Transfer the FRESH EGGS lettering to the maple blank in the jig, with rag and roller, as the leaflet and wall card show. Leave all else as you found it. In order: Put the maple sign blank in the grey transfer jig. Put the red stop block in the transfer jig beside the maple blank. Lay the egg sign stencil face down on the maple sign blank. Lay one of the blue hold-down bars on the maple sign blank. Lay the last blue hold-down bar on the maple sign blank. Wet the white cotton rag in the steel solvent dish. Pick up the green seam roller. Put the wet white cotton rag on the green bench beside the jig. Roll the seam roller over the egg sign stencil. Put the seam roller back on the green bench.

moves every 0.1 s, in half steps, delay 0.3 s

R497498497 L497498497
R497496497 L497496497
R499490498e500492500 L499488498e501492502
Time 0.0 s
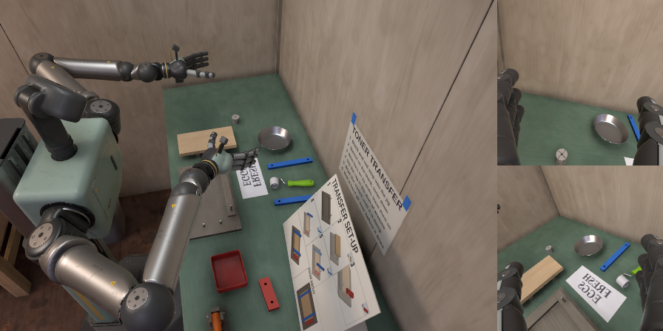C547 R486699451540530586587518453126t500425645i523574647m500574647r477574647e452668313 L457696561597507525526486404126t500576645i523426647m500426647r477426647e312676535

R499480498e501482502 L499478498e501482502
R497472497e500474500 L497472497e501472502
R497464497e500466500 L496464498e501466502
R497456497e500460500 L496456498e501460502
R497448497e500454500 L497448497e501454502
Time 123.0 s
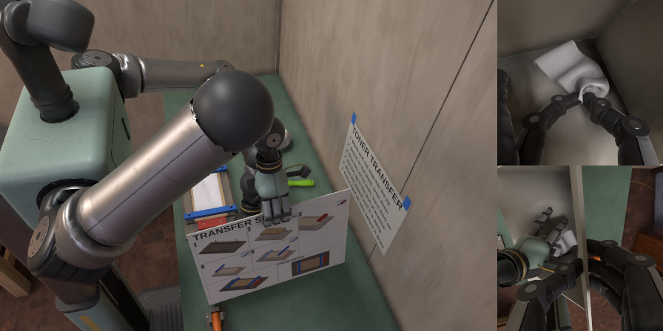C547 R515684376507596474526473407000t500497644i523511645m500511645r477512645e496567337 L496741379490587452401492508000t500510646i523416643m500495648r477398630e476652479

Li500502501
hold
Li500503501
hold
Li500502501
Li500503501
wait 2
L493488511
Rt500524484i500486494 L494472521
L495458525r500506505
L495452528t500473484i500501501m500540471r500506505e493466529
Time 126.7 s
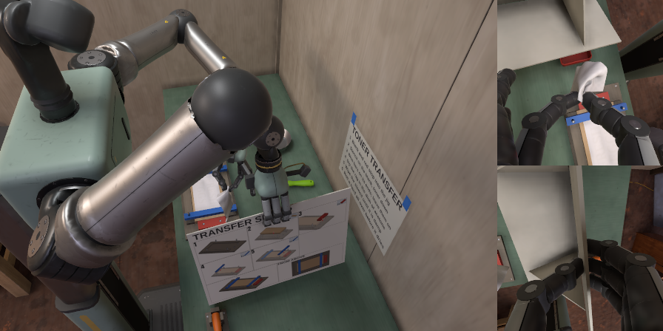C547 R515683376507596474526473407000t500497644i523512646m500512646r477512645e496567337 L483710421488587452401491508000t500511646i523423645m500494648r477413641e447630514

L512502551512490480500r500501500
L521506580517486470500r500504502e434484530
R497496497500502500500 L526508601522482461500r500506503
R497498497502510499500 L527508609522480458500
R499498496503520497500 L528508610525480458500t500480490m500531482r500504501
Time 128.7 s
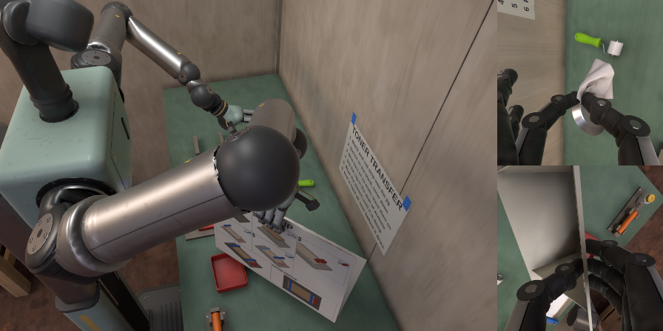C547 R517685373493599487436486424000t500497644i523512646m500512646r477512645e504576319 L501716483567574500427566486000t500510645i523425646m500494648r477425646e395628524

R536510499505542493500
R547516499505540493500e510520499 Li500499499
R554518501503538492500
R557520502503536492500
R555518503503534492500
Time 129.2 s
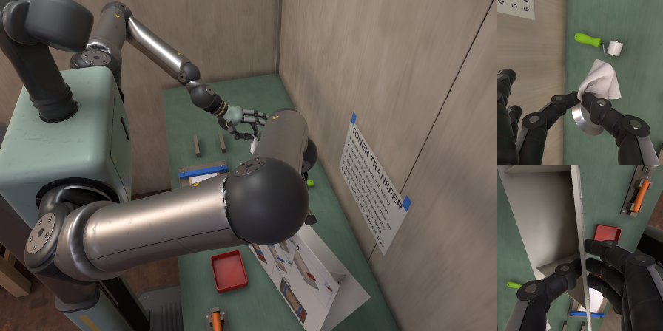C547 R523687372493600495411491455000t500497644i523512646m500512646r477512645e506581312 L501716483567574500427566486000t500510645i523423646m500494648r477423645e395628524

R544514502503528492500
R530508501502518493500
R514504498502510496500
hold
R497496497t500526482i500487494r500488495
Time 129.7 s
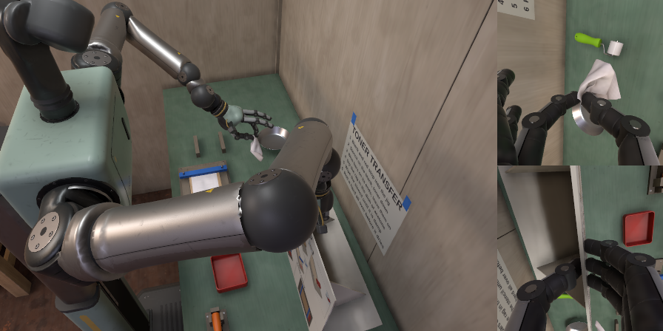C547 R538692374499600500401499486000t500497644i523512646m500512646r477512645e509587313 L501716483567574500427566486000t500510645i523422645m500494648r477423645e395628524

hold
hold
hold
hold
hold
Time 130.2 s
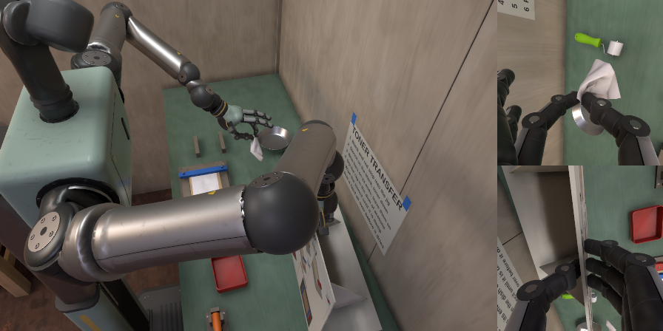C547 R540693374500600500400500491000t500497644i523512646m500512646r477512645e510588313 L501716483567574500427566486000t500510645i523422645m500494648r477423645e395628524

hold
hold
hold
hold
hold
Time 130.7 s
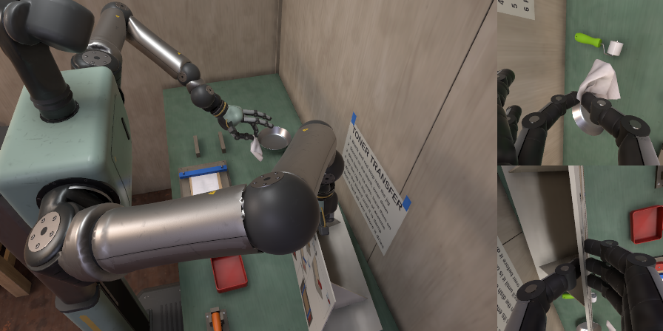C547 R540693374500600500400500491000t500497644i523512646m500512646r477512645e510588313 L501716483567574500427566486000t500510645i523422645m500494648r477423645e395628524

hold
hold
hold
hold
hold
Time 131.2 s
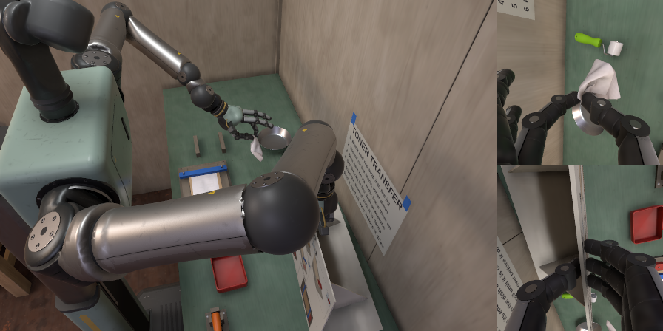C547 R540693374500600500400500491000t500497644i523512646m500512646r477512645e510588313 L501716483567574500427566486000t500510645i523422645m500494648r477423645e395628524

hold
hold
hold
hold
hold
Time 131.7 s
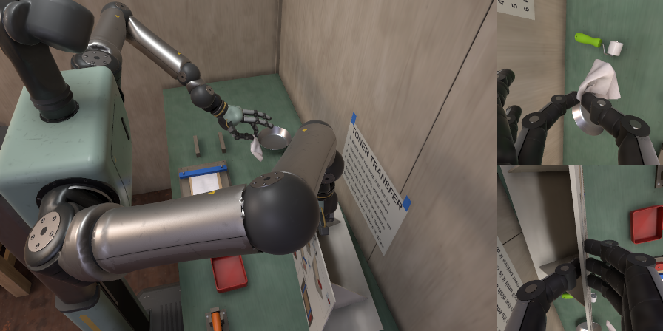C547 R540693374500600500400500491000t500497644i523512646m500512646r477512645e510588313 L501716483567574500427566486000t500510645i523422645m500494649r477423645e395628524

hold
hold
hold
Rt500526481r500489496
hold
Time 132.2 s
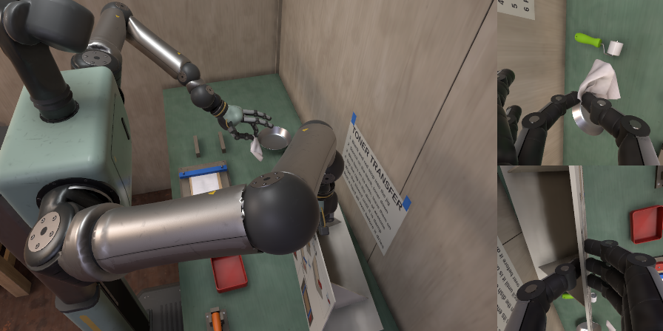C547 R540693374500600500400500491000t500497644i523512646m500512646r477512645e510588313 L501716483567574500427566486000t500510645i523422645m500494649r477423645e395628524

hold
hold
hold
hold
hold
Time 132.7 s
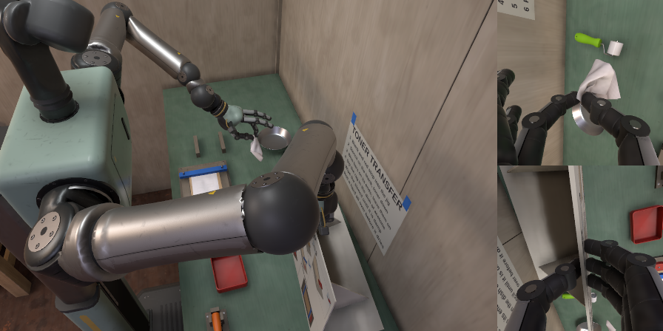C547 R540693374500600500400500491000t500497644i523512646m500512646r477513645e510588313 L501716483567574500427566486000t500510645i523422645m500494649r477423645e395628524

hold
hold
hold
hold
hold
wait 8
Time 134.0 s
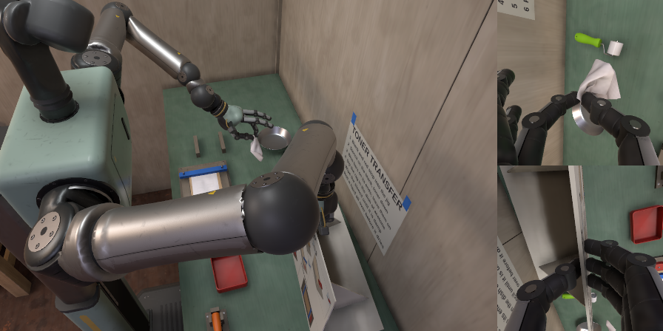C547 R540693374500600500400500491000t500497644i523512646m500512646r477513645e510588313 L501716483567574500427566486000t500510645i523422645m500494649r477423645e395628524

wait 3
Rt500527480i500488495m500488495
hold
hold
R480506496
R466514495
R461522494
R462524493
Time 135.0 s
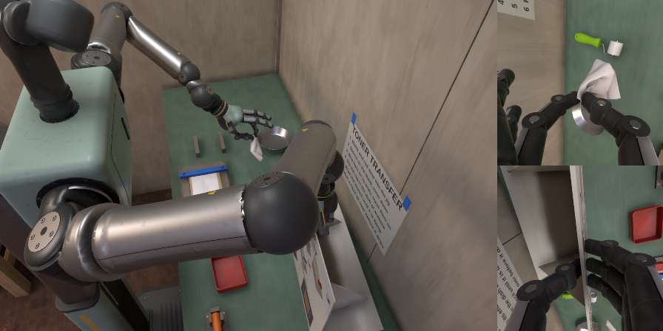C547 R540693374500600500400500491000t500498644i523512646m500512646r477513645e510588313 L501716483567574500427566486000t500510645i523422645m500494649r477423645e395628524

R476528494
R492528497e506512510
R510522499
R527514501
R537508500
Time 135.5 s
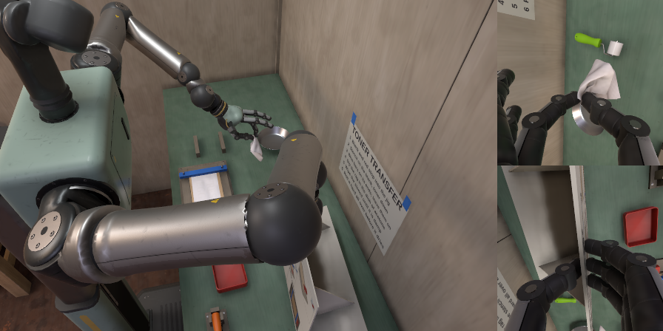C547 R532700373500600500400500491000t500498644i523512646m500512646r477513645e511591311 L501716483567574500427566486000t500510645i523422645m500494649r477423645e395628524

R543506500
R544506502
R544508502e510524523
R543512500499500498500e511532519
R543514500e511532522
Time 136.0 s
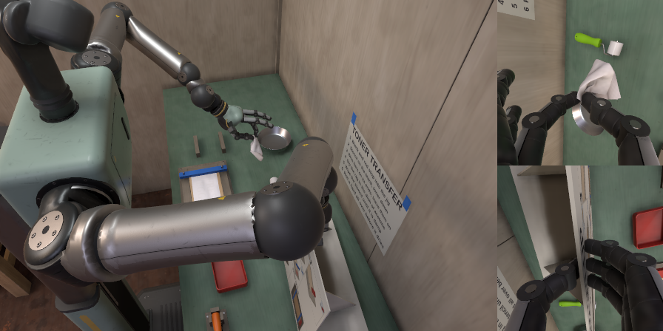C547 R541705374500600501400500491000t500498644i523512646m500513646r477513645e513595316 L501716483567574500427566486000t500510645i523422645m500494649r477423645e395628524

R540516500e508524525
R534516500e506520526
R530518498e505518527
R527518498
R523518496i500488496m500489496r500490497e507528520
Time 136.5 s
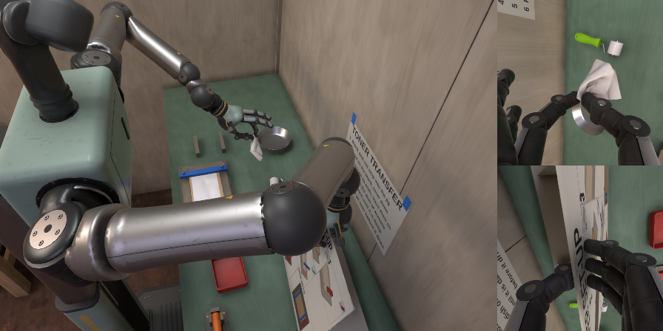C547 R552707375500600500400500490000t500497644i523512645m500512645r477512645e515600320 L501716483567574500427566486000t500510645i523422645m500494649r477423645e395628524

R523518496e507534515
R520518496e506530516
R517516496
R509512495
hold
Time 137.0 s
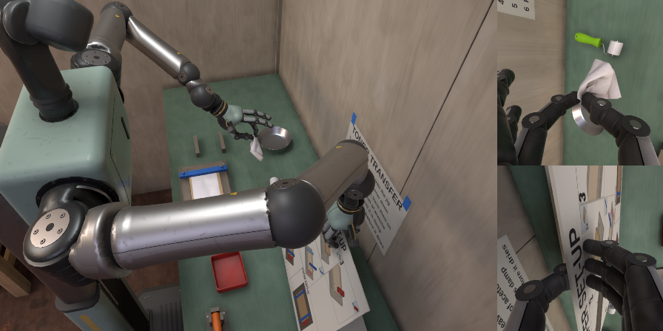C547 R560710376499600500400499490000t500495644i523512645m500512645r477512645e516606325 L501716483567574500427566486000t500510645i523422645m500494649r477423645e395628524

Rt500530478i500489496m500490497r500491497
hold
R496508493t500525483i500491497m500492498r500492498
R496504493t500510495i500496499m500497499r500497499
R496498493t500499500i500500501m500500501r500500501
Ri500501500m500501500r500501500
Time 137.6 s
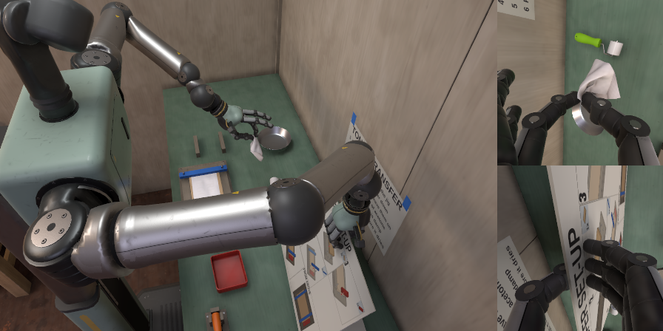C547 R563712377498600500400498490000t500495645i523512645m500512645r477513645e516608327 L501716483567574500427566486000t500510645i523422645m500494649r477423645e395628524

R498498494t500500499i500501500
Rt500501499i500502500m500502500r500502500
Rt500499499i500503500m500503500r500503500
Rt500493499i500508500m500508500r500508501
Rt500484499i500511501m500511501r500512501
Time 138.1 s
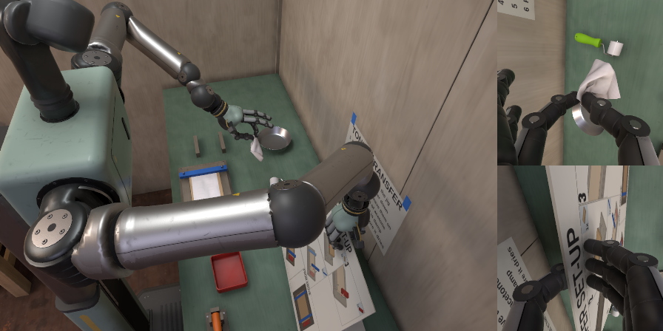C547 R563712376500600500400500490004t500492646i523513645m500513645r477514645e516608326 L501716483567574500427566486000t500510645i523422645m500494649r477423645e395628524

Rt500479498i500513501m500513501r500514501
Rt500477498i500512501m500513501r500514501
Rt500487500r500508501
Rt500496501i500503500m500504500
Rt500502501m500500501r500500501
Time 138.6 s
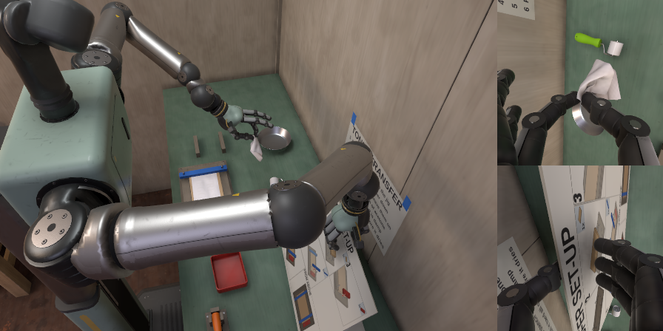C547 R563712376501600500400500490032t500476644i523526646m500526646r477527646e516607326 L501716483567574500427566486000t500510645i523422645m500494649r477423645e395628524

Ri500498500m500498500r500498500
hold
Ri500498500m500497500r500497500
R499496498r500497500
R504480499i500499500m500498500r500497500
R513458500
R506434510
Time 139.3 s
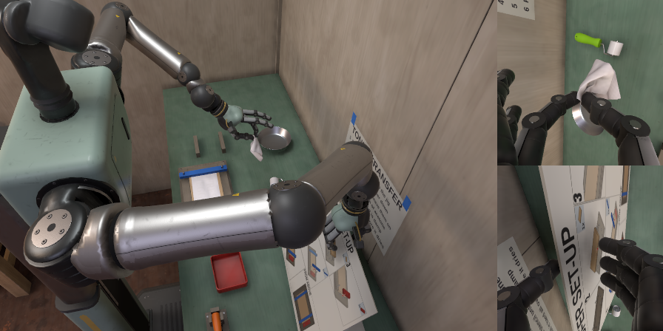C547 R563712376501600500400501490042t500470645i523529647m500530647r477530647e516607326 L501716483567574500427566486000t500510645i523422645m500494649r477423645e395628524

R488418523
R476418531
R474438528
R480464517
hold
